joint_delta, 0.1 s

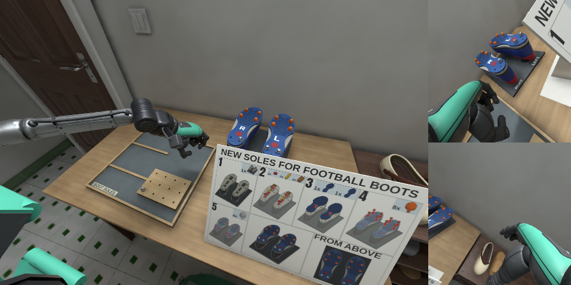R joints -2 128 37 88 117 -77 21, 481 -335 551, 0 0 -100, 100 0 0, 96, tips 15 -12 123, 21 106 124, 4 106 125, -13 107 122, -28 104 102. L joints 80 80 -87 124 67 -45 21, 451 231 142, 1 0 -100, -87 50 0, 14, tips 17 -26 107, 17 -68 108, 6 -44 74, -10 -40 66, -21 -39 60. Torso joints 259. Base. Head 20 39. Camera 127 29 555, 66 27 -70, 34 -94 -4

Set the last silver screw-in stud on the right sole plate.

R500500500500500500500500 L469591487524544557410501t500500500i499500500m501500500r500500500l501500500 B500500500
